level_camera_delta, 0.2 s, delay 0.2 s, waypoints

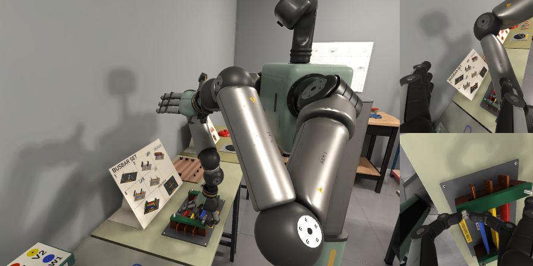R 19 643 796, -15 98 11, -85 -19 50, 12, tips 0 -17 130, 23 102 129, 0 12 131, -23 102 129. L -53 166 733, -39 37 84, 88 42 22, 126, tips 0 76 145, 23 -74 147, 0 -74 147, -23 -74 147. Base. Camera 1548, 0 31 95, 100 -1 0

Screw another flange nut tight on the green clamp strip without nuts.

R499500500500500500488t500508495i500492507m500489494r500492507 L500500499 B500500500
